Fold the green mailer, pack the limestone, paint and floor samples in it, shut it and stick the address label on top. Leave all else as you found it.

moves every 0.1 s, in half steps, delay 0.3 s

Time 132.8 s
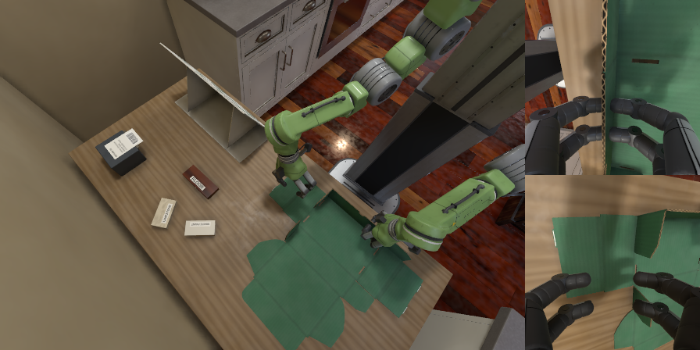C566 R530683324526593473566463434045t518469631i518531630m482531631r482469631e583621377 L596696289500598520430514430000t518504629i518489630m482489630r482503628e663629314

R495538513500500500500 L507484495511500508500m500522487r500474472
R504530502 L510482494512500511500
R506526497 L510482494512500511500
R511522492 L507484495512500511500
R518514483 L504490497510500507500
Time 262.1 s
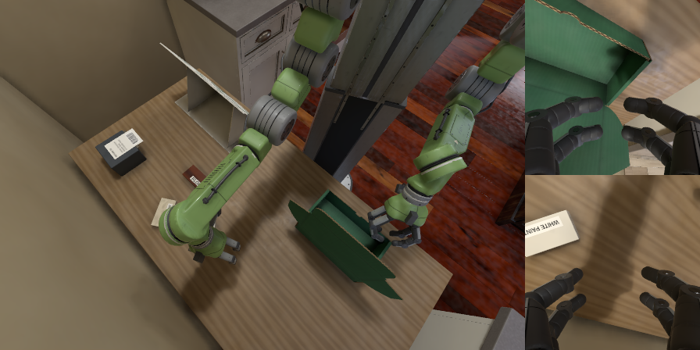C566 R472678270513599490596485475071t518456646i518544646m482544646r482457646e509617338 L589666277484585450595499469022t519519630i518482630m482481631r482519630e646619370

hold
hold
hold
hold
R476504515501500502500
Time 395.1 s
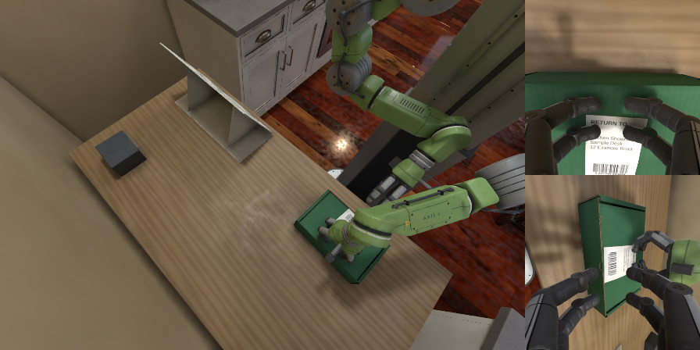C566 R591669306448571452448429452034t518475647i518525646m482525646r482475647e564621385 L560687278498600502432497574024t519520631i518480630m482479631r482521630e634611297

R474494525e473498523 L518500522496506503500m500502498e519494507
R473494527 L514520516497504501500m500503497
R470494525 L509524509
R471494523 L501516503
R471494523 L500508500
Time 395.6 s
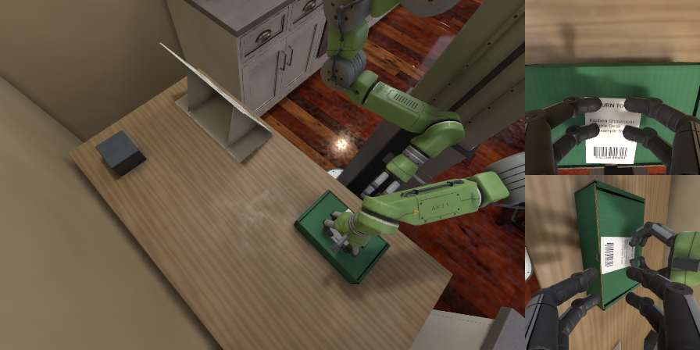C566 R587668309448571452448430452034t518475647i518525646m482525646r482475647e559620389 L563684282496600499435498576024t519520631i518480630m482477634r482520630e640610300

R471494523 L505494503e508506502
R471494523 L510472507i500500501
R471494523 L527464522
R472494524 L555478543
R474492525e485488513 L562502546e562506510
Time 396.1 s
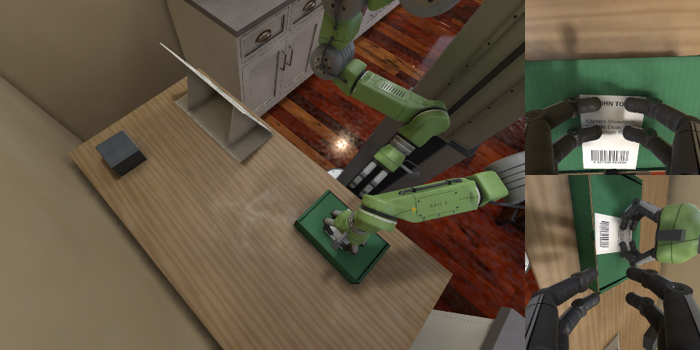C566 R578666317448571452448430452034t518475647i518525646m482525646r482475647e551616395 L565687284496600498436499577024t519520630i518480630m482480630r482520630e641611300

R474492525 L542520532e540516504
R471494523 L522530515
R469496523 L508532506
R468496524 L502522501
R470494525 L500510500
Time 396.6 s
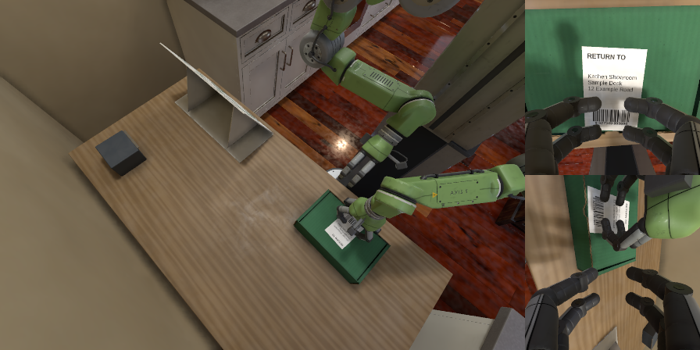C566 R570664323448571452448429452034t518475647i518525646m482525646r482475647e543611402 L575684293495600498436499577024t519520631i518480631m482480631r482520630e654611302

R473494523
R474494521 Lr500500501
R480496514
Lt499501500i500499501
Lm500499502
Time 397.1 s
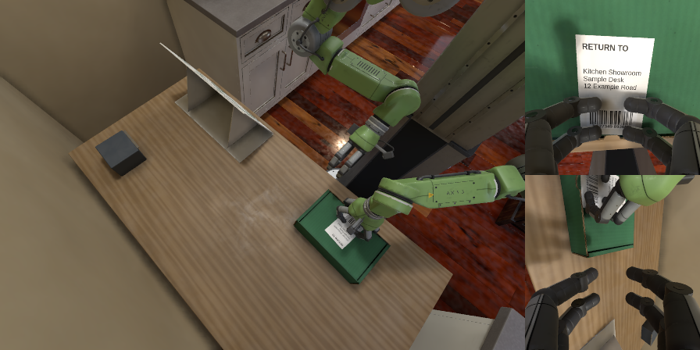C566 R561663330448571452448429452034t518475647i518525646m482525646r482475647e535608409 L576688293496600498436499577023t519520630i518480630m482480630r482520630e654612302

hold
hold
hold
hold
Re500522504 Lr500501501
Re502522505 Lm500500503r500501502
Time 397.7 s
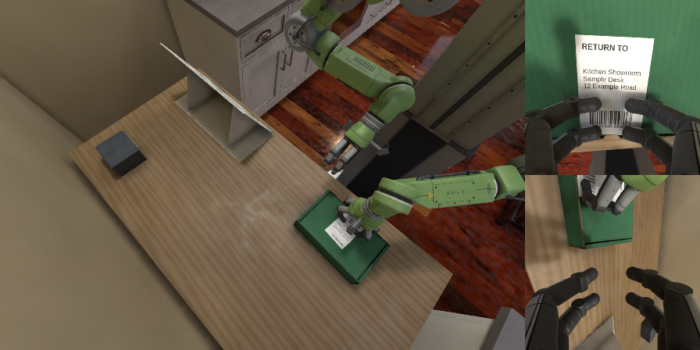C566 R559663332448571452448429452034t518475647i518525646m482525646r482475647e533606411 L576688293496600498436499577024t518520630i518480630m482480630r482520630e654612302

R501500498 Li500499502
Re503516504
hold
R499498497t500497500i500503500m500503500r500497500 L503504499t501502500i500496501m500496502r500505501
R497496501t500492500i500508500m500509500r500492500 L502482496t501508501i500489501m500489502r500512501
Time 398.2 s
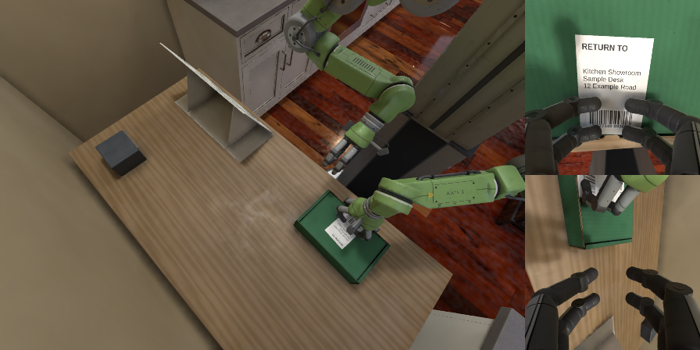C566 R559663332448571452448429452034t518475647i518525646m482525646r482475647e533607411 L576688293496600498436499577024t518520630i518480631m482480630r482519631e654612302

R496496504t500487500i500513500m500514500r500486500 L504456493502500501500t500513503i500482503m500481504r500519503
R495494506t500488500i500512500m500512500r500488500e495492502 L505436476504500504500t500514507i500484507m500483507r500516507e515492505
R494492508 L512430457506500505500t500510507i500491506m500491506r500508506
R493490510t500497500 L522436437507500508500
R493490510e493488501 L525444423511500510500e505514516
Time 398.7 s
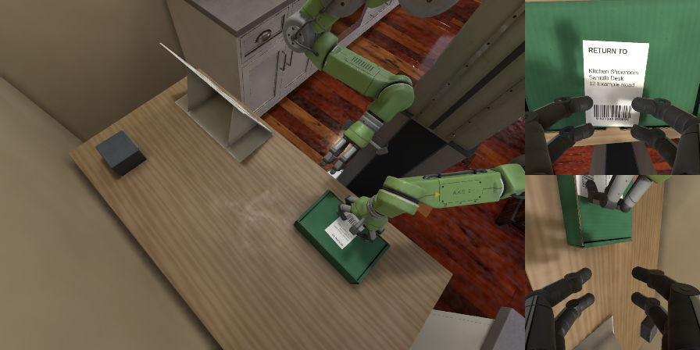C566 R558662332448571452448429452054t518465647i518534646m482535647r482465647e533608412 L576682292495600499436498577047t519531633i518467633m482467634r482533633e655610302

R493492510 L525448417511500510500m500501500
R491494509 L524450416511502510500
R492494507e492492503 L520458427510502507500e474496498
R495494506 L517466444506500505500e475502492
L511480468e486504493
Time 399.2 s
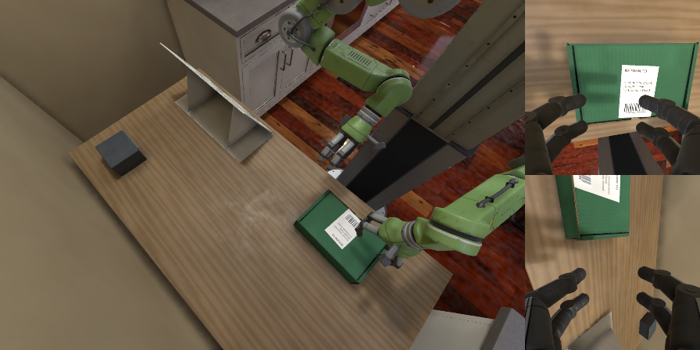C566 R556660335448571452448429452064t518460647i518539646m482539647r482461647e529604412 L582665274486599509437484576060t519538639i518461638m482462639r482538638e657610306

L505494489500500500500
hold
L502498501
hold
hold
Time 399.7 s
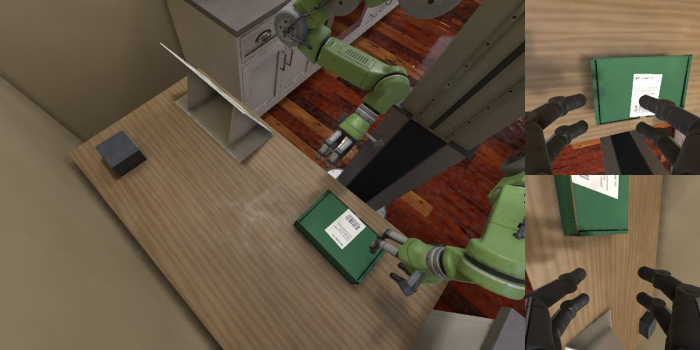C566 R554659336448571452448429452064t518460647i518540646m482539647r482460647e526603412 L584659264482598513438479576061t519538639i518461638m482462639r482538638e653610305

hold
R502500501
hold
hold
hold
hold
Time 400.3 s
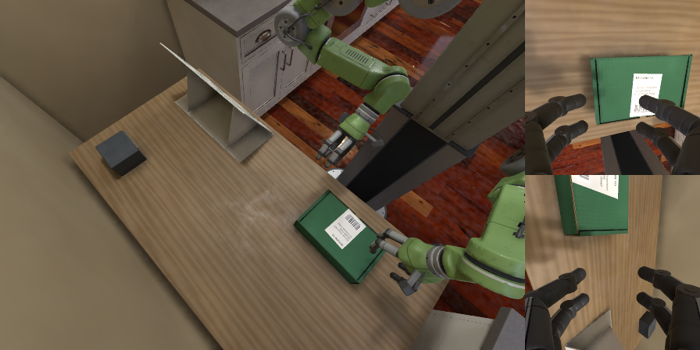C566 R554659336448571452448429452064t518460647i518540646m482539647r482460647e526603411 L584659264483598513438479576061t519538639i518461638m482462639r482538638e653610305

hold
hold
hold
hold
hold
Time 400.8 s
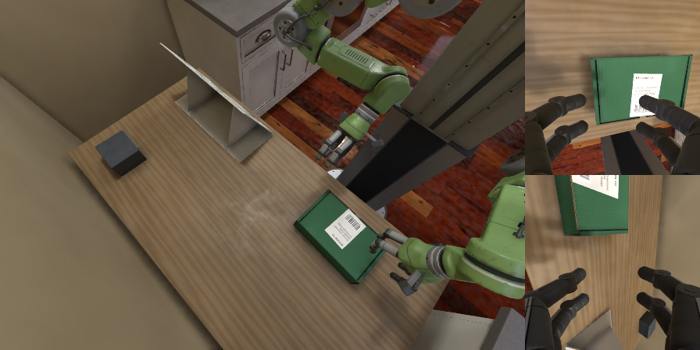C566 R554659336448571452448429452064t518460647i518540646m482539647r482460647e526603411 L584659264483598513438479576061t519538639i518461638m482462639r482538638e653610305

hold
hold
hold
hold
hold
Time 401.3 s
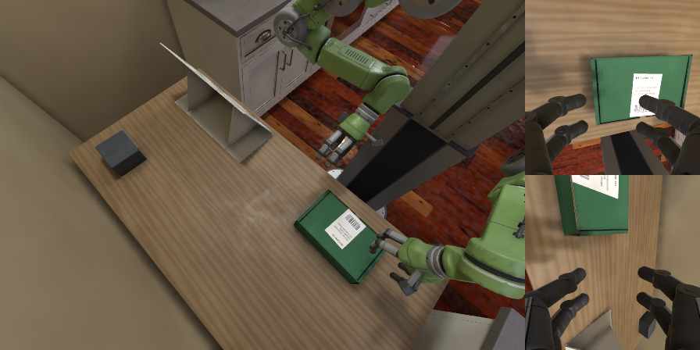C566 R554659336448571452448429452064t518460647i518540646m482539647r482460647e526603411 L584659264483598513438479576061t519538639i518461638m482462639r482538638e653610305

done
